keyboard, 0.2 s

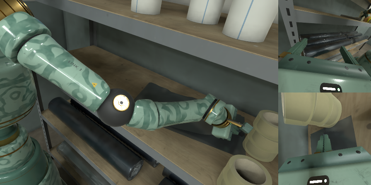R 401 445 497, 74 61 27, -28 65 -70, 2. L -641 572 869, 96 11 27, 27 4 -96, 110. Camera 1397, 6 54 84, 99 -11 0

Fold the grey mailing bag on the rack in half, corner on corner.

R> d2 f7 s8 x2
